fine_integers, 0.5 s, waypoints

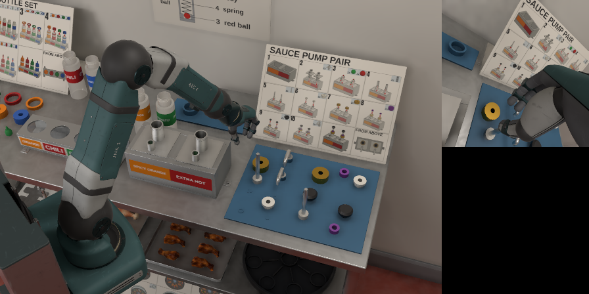R 576 115 175, -1 0 -100, 98 18 0, 26, tips 15 27 124, 21 68 126, 4 67 125. Base. Camera -166 -826 1350, 41 57 -71, 80 -61 -3
57623,11477,17512,-20054,-24089,6,2597,1503,2665,12448,2140,6789,12551,435,6735,12535,0,0,0

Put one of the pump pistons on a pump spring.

60214,7887,14203,-20916,-23456,-95,2577,1503,2744,12404,2141,6704,12505,433,6749,12546,-5,2,4
